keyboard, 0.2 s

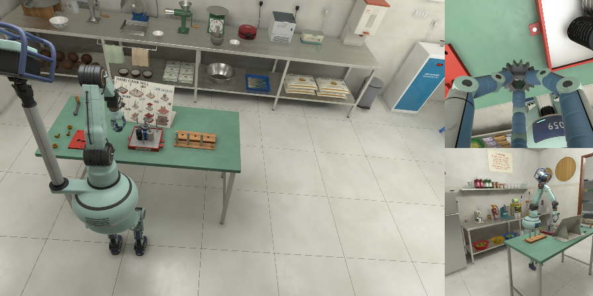R -522 1298 1330, 0 100 0, 67 0 -74, 20, tips 0 -18 146, 15 9 146, -16 9 146. Base. Camera 1437, 8 73 68, 99 -11 0

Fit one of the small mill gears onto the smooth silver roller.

> d43 r31 w4 e7 x15
